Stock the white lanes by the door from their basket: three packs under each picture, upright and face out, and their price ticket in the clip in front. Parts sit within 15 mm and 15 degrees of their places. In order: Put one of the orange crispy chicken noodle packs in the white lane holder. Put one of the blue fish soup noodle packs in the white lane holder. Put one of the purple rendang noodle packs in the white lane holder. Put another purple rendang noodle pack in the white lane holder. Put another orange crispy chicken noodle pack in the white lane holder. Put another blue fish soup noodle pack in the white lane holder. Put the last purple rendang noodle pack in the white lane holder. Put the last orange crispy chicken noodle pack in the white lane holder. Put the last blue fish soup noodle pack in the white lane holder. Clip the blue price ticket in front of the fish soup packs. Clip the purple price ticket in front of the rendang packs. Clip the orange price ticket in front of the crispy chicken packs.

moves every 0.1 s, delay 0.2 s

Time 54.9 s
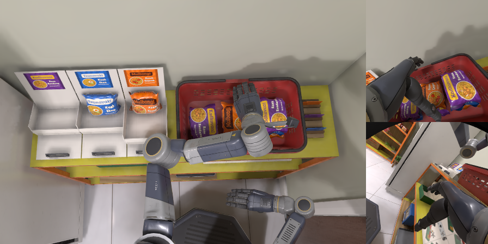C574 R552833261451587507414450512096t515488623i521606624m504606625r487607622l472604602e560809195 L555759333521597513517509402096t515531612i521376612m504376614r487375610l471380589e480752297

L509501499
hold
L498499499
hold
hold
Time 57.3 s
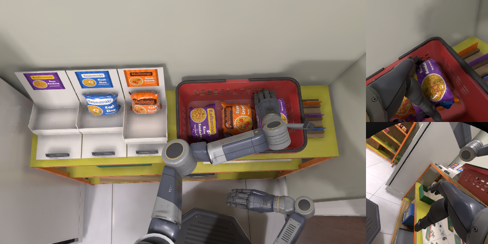C574 R552833261451587507414450512096t515488623i521606624m504606625r487607622l472604602e560808195 L573787336515599501506500400096t515532610i521375611m504375613r487375609l471380589e493759293

L500499501i500514508m500513506r500513507l501510508
L500499501t500497502i500515506m500513504r500512505l500510507
L500499500t500507495i500515504m500512502r500511503l500509506
L500498500t500502498i500502501m500499500r500505501l500503502
Lt500489504i500505502m500502501r500506500l501503502
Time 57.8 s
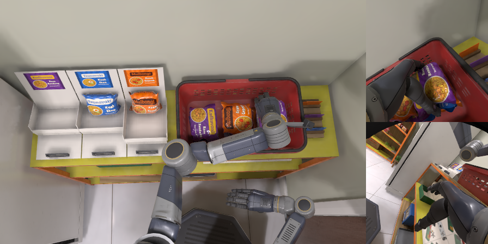C574 R552833261451587507414450512096t515488623i521606624m504606625r487607622l472604602e560808195 L573787337515599501506500400096t515525617i521394624m504394624r487393621l472397603e493759293

L499498499t500479508i500508503m500504501r500506500
L499498499t500479508i500512503
L499498499
L500498499t500487504
hold
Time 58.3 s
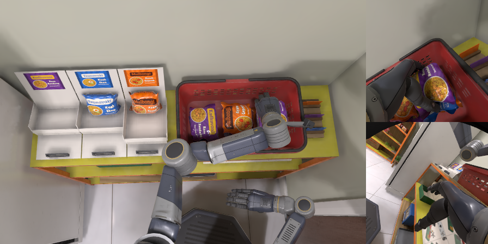C574 R552833261451587507414450512096t515488623i521606624m504606625r487607622l472604602e560808195 L573786337515599501506500400096t516517619i520400626m504399625r487400621l472401605e493759293

L500498499
hold
L499498499
hold
L499498499
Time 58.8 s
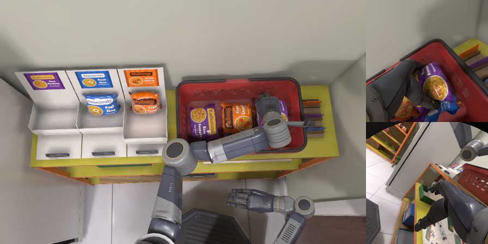C574 R552833261451587507414450512096t515488623i521606624m504606625r487607622l472604602e560808195 L573785337515599501506500400096t515512621i521401626m504399625r487401621l472401605e493759293

L500497499t500485505i500515500m500511500r500509500l500508503
L500495499r500511500l500509504
L500494499t500488504i500511500l500508503
L500491499t500491502r500506500l500505502
L500488499t499496501i500504500r500504500l500504501
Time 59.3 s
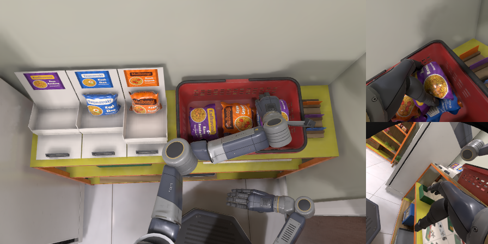C574 R552833261451587507414450512096t515488623i521606624m504606625r487607622l472604602e560808195 L573784337515599501506500400082t516505625i520409626m504408625r487409621l472408608e493758293

L499485499t499502500i500501500m500499500
L499483499t499505499i501500500r500503500
L500488499
hold
L499499499
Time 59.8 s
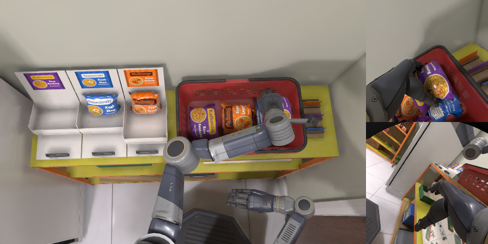C574 R552833261451587507414450512096t515488623i521606624m504606625r487607622l472604602e560808195 L573777337516599501506500400086t515510624i521409626m504409625r487413621l472412609e494755294

Lt500494502i500503500m500501500
Lt500490503i500505500m500502500
Lt500485504i500508500m500504500
Lt500488503i500506500m500503500
Lt500493501i500504500m500501500l500501500
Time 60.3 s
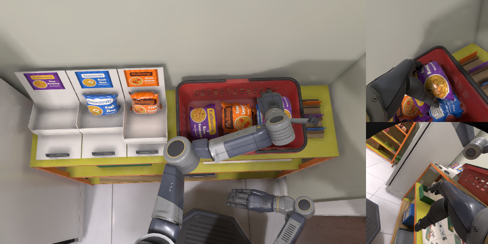C574 R552833261451587507414450512096t515488623i521606624m504606625r487607622l472604602e560808195 L573777337515599501506500400083t515508624i521410626m504410625r487414621l472412609e495754294

Lt500498500r500502500l500502500
Lt499500500i500502500
Lr500503500l500502500
Lt500499500
Lt500498500
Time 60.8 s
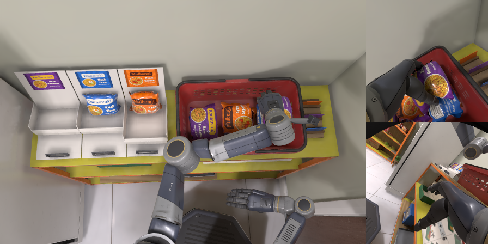C574 R552833261451587507414450512096t515488623i521606624m504606625r487607622l472604602e560808195 L573777337515599501506500400079t515506625i521412625m504412625r487415621l472414609e495754294

Li500501500
Lt500498500
hold
hold
Li500502500l500501500
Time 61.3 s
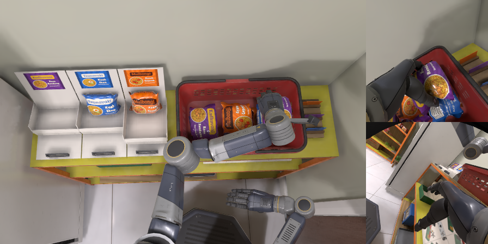C574 R552833261451587507414450512096t515488623i521606624m504606625r487607622l472604602e560808195 L573777337515599501506500400081t515508624i521411625m504412625r487416621l472414609e495754294

hold
hold
L499480499r500502500
L496462499e502478504
L482459500502503502500e490476507
L466468502504505505500
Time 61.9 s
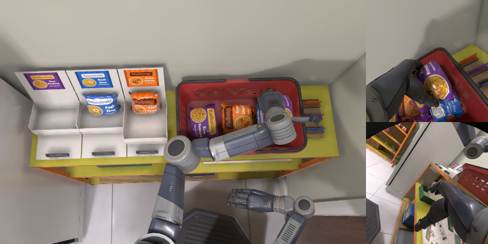C574 R552833261451587507414450512096t515488623i521606624m504606625r487607622l472604602e560809195 L573771337515599501506500400081t516508624i521412625m504412625r487416621l472415609e495753294

L453479503505506506500
L448486503505507507500
L446489503505508508500
L446489503506508508500e454499499
L446490503506508508500e451500495
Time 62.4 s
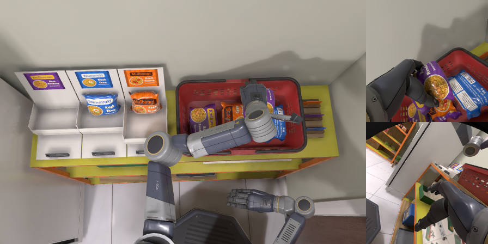C574 R552833261451587507414450512096t515488623i521606624m504606625r487607622l472604602e560809195 L551758339506599508495508400081t516508624i521412625m504412625r487417621l472415609e481747297

L446490503505508508500e454501492
L446491503505508508500e453503488
L446493503506508508500e453505484
L447493504506508508500e455506481
L447494503506508508500e456508477
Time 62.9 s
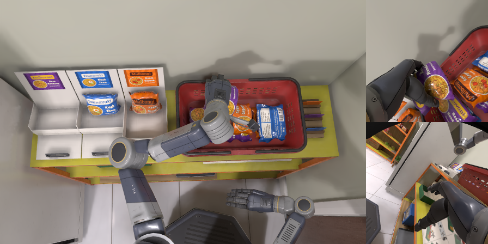C574 R552833261451587507414450512096t515488623i521606624m504606625r487607622l472604602e560809195 L521754341493598519478517404081t516508624i521412625m504412625r487417621l472415609e455748294

L446495503507509509500e457508473
L446495502507510510500
L446497502507510510500
L447498503508510510500
L446498503508510511500e469515461
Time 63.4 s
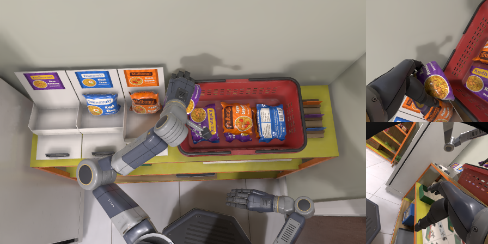C574 R552833261451587507414450512096t515488623i521606624m504606625r487607622l472604602e560809195 L491751344482592534459524412081t516508624i521412625m504412625r487417621l472415609e431752280

L446499502508511511500t499497501e474514460
L446500501508511510500e479516460
L446501501508510510500e484517462
L446502501508510511500e489516465
L446502500508511511500e493515468
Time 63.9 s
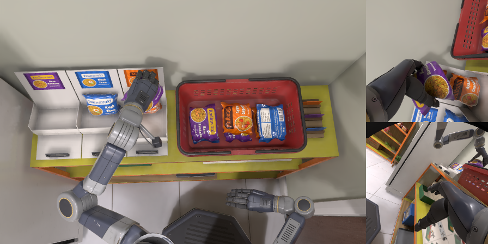C574 R552833261451587507414450512096t515488623i521606624m504606625r487607622l472604602e560809195 L460751346474582551438526426082t516508624i521412625m504412625r487417621l472415609e416761259

L447503499508512511500e496515471
L448504498509512512500e498514474
L449506498510512513500e500512479
L448506497509512513500e501510484
L448507497509512513500e502507491
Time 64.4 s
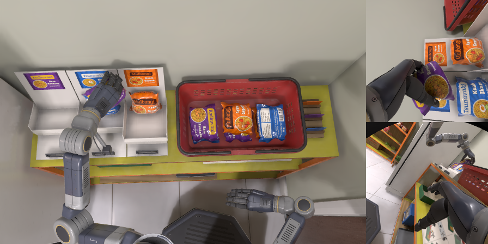C574 R552833261451587507414450512096t515488623i521606624m504606625r487607622l472604602e560809195 L431752347471566569419522446082t516508624i521412625m504412625r487417621l472415609e413769241

L449508497509512512500e501504496
L449508497509512512500e500500501
L449507497509512513500e498494506
L451509497509512513500e496489509
L455512497509512513500e496486512
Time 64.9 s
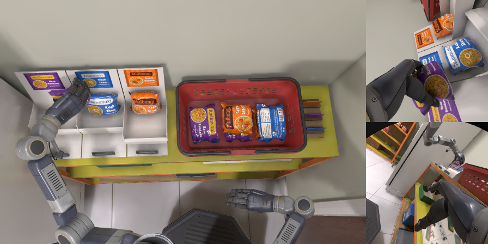C574 R552833261451587507414450512096t515488623i521606624m504606625r487607622l472604602e560809195 L402756346476547585406510468081t516508624i521412625m504412625r487417621l472415609e413773237

L464519498507509510500e498489511
L475526499504505506500
L486532499502502503500
L495534500
L500535500
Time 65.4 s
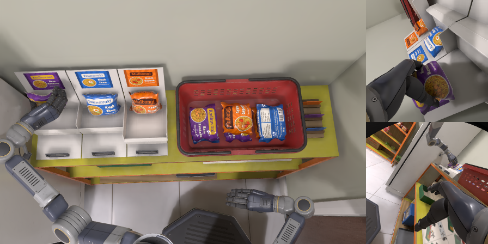C574 R552833261451587507414450512096t515488623i521606624m504606625r487607622l472604602e560809195 L383767346484532593401497485081t516508624i521412625m504412625r487417621l472415609e412768242

L501531499
L501524498
L501516497
L501513496
L501512496e500502497
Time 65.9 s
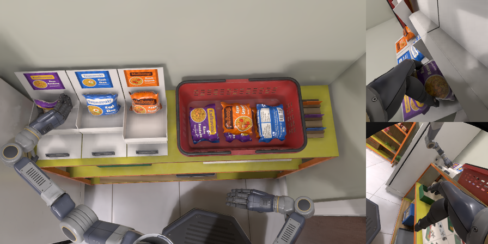C574 R552833261451587507414450512096t515488623i521606624m504606625r487607622l472604602e560809195 L382783346484532593401496485081t516508624i521412625m504412625r487418621l472415609e416774243

L500506497
L500501498
hold
L501499499
hold
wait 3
